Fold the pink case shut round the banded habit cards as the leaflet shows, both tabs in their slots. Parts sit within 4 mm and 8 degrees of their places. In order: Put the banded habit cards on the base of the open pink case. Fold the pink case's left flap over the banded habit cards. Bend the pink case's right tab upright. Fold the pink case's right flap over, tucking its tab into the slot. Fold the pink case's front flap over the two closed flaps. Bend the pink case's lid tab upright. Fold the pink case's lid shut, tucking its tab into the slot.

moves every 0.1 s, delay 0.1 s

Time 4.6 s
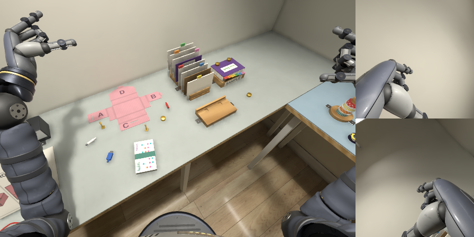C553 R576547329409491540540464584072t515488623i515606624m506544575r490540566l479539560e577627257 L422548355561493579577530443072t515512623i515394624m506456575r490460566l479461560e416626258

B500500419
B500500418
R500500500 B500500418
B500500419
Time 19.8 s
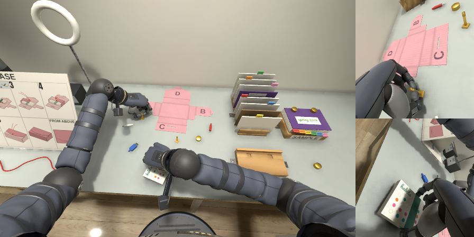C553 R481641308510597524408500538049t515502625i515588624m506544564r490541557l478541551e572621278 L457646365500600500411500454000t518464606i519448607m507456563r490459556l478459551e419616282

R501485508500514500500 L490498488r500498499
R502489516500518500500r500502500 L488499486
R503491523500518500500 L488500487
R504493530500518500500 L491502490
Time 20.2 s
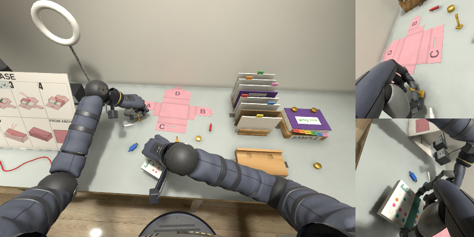C553 R482634313514597521417500556049t515502625i515588624m506545563r490543556l478542551e566622279 L453645360500600500411500454000t518464606i519448607m507455563r490457556l478458551e415617277

R505495534500519500500 L494503493
R506496537501519499500 L497503496
R507497538501519499500 L498503498
R507497537500518500500
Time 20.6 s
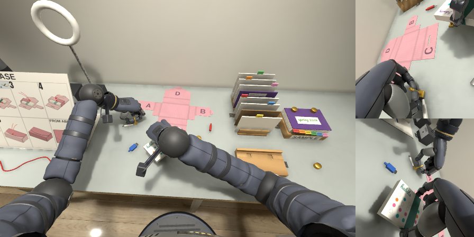C553 R484633327520597516436500577049t515502625i515588624m506545563r490543556l478542551e559620283 L451647357500600500411500454000t518464606i519448607m507455563r490457555l478458551e414618275

R506498535500518500500
R505499533501519500500
R505500531501519500500
R506501530501518500500 L500500499
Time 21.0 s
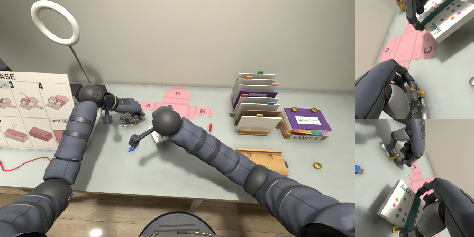C553 R487632342524597510460501592049t515502625i515588624m506545563r490543556l478542551e552618287 L451647357500600500411500454000t518464606i519448607m507455563r490457555l478458551e414618274

R506501530501518500500
R506502531500518500500e487488516
R505502531500518500500e492481523
R506503533500519500500e494477527
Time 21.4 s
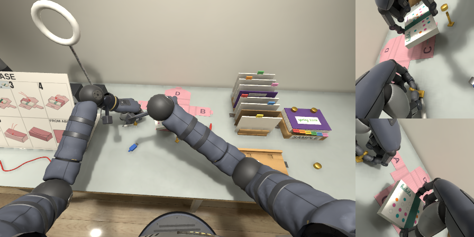C553 R489633355526597503486501599049t515502625i515588624m506545563r490543556l478542551e546613294 L451647357500600500411500454000t518464606i519448607m507455563r490457555l478458551e414618274

R506504534501518500500e494475526
R506507533501514500500e495475524 L500500500
R505509531501510500500e497475521
R504511525500506500500e499479517
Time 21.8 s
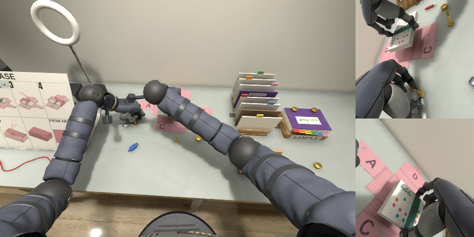C553 R492636369526596497510500599049t515502625i515588624m506545563r490543556l478542551e544602304 L451647357500600500411500454000t518464606i519448607m507455563r490457555l478458551e414618274

R503510517e501486511
R502506508e502494505
R501502502
hold
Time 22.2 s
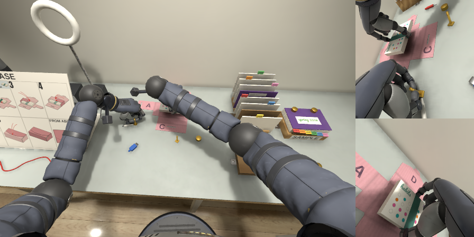C553 R493639376526596496514500599049t515502625i515588624m506545563r490543556l478542551e544598307 L451647357500600499411500454000t518464606i519448607m507455563r490457555l478458551e414618274

hold
hold
Rt499512500
L501500500
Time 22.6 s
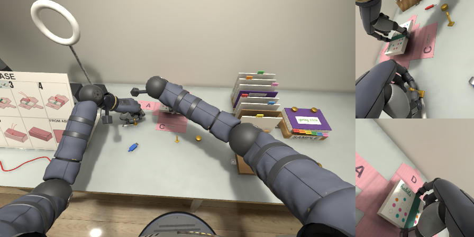C553 R493640376526597496513500599049t515502625i515588624m506545563r490543556l478542551e544598307 L451647357500600499411500454000t518464606i519448607m507455563r490457555l478458551e414618274

L501500501
L501500501t500497499i500503499
Lt499500500i500501500
Lt500502500i500499500
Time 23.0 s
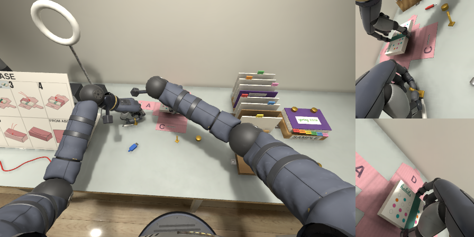C553 R493640376526597496513500599050t514502625i515588624m506545563r490543556l478542551e544598307 L451647357500600499411500454000t517464606i519447608m507455563r490457555l478458551e414618275

Lt501503500i500497499
Lt501504500i500496499
Lt500507500i499490500m500501503r500501502l500501501
Lt499513501i498483500m500500506r500504504l501503503
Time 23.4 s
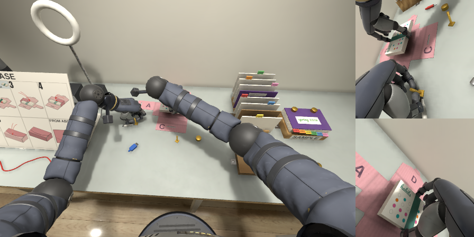C553 R493640376526597496513500599050t514502625i515588624m506545563r490543556l478542551e544598307 L451647357500600500411500454006t518469606i519442607m507456564r490457556l478459551e414618275

Lt497513501i497482500m500501507r500501505l501502505
Lt498509501i498488500m499500506r500501503
Lt499504500m499500505r500499504l500500502
Lm500500503r500500504l500500502
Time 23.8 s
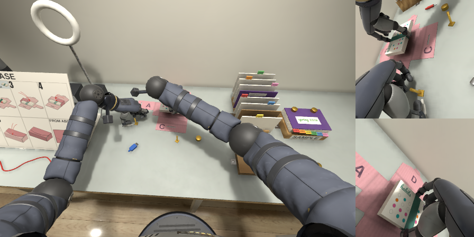C553 R493640376526597496513500599050t514502625i515588624m506545563r490543556l478542551e544598307 L451647357500600500411500454027t516482607i516424607m506456572r490459561l479461556e414618275

Lm500500502
Lr500500502l501500502
Rt501512501 Lr500500502
Lr500501501l500500502
Lr500501501
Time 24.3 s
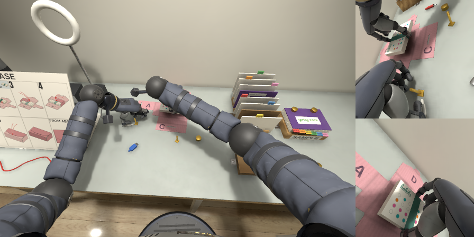C553 R493639376526597496513500599050t515502625i515588625m506545563r490543556l478542551e544598307 L451647357500600499411500454028t516482607i516424607m506456574r490459566l479461559e414618275

Ll500500501
hold
R500502500 L499500502
R499508500e501499501 L497499507
R499514500e502498502 L496499514500501500500
R500516500e502498501 L495499522501503500500
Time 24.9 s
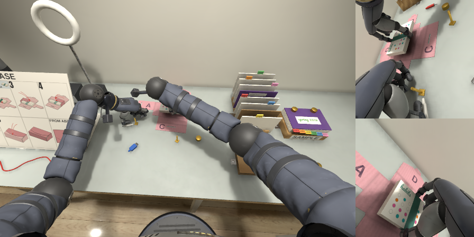C553 R492642376526597496513500599050t515502625i515588625m506545563r490543556l478542551e544598308 L450647360500600499411500454028t516482607i516424607m506456574r490460566l479461559e414617278

R501514500e501500500 L497500529501505499500
R500509500e501498501 L501500534501507498500
R500504500t500506500i500494500 L504501535501508498500
Rt501500500i500500501 L506501533501508498500
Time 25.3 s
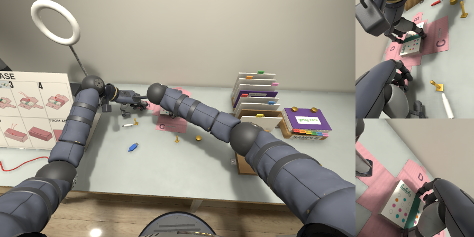C553 R492647376526597496513500599050t515502625i515588625m506545563r490543556l478542551e545597308 L450647372502600500408502462028t516482607i516424607m506456574r490460566l479461559e418608291

Rt500499500i500502501 L507503530501508498500
Rt500498500i500503501 L507505528501509498500
Rt500497500i500503500 L505507520501507499500
Rt500495500i500507500m500499503r500499502l500499501 L502509508
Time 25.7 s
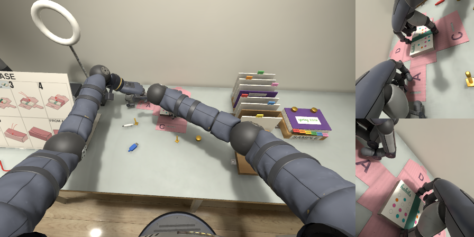C553 R492647376526597496513500599054t515499625i515591626m506545563r490543556l478542551e545597308 L453649385506600501404506474028t516482607i516424607m506456574r490460566l479461559e426594305

R502499499500500502500t500497500i500509500m500499507r500498506l501497503 L500510500
R504498499501500506500t500499500m500498507r500499504l500499504 L499508499
R508497499502500511500i500501500m500500506r500497504l500499503
R512497498502500516500m500500504r500499504l501499505 L500502500
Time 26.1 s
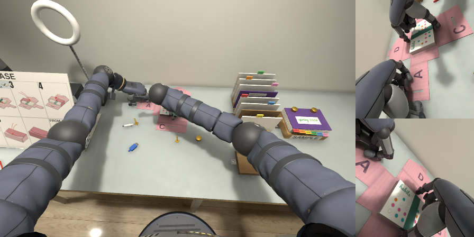C553 R493647376520598498513500599061t515495625i515600625m506543570r490542561l478540554e550599307 L453652386505600501403506475028t516482607i516424607m506456574r490460566l479461559e427593306

R514498498502500518500m500500503r500498503
R514499498502500519500m500500502r500500502l501500504
R513500498503500519500r500500502l500500502 L500502500500500499500
R515500498503500519500
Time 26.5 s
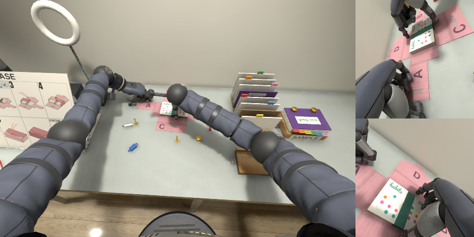C553 R498646375493600501513500599060t515496625i515599626m506543574r490540565l479539559e565605301 L453652386505600501403505475028t516482607i516424607m506456574r490460566l479461559e427593306

R515501498502500519500e533509482
R513502499502500519500e530507482
R509504500502500516500
R506506500502500512500
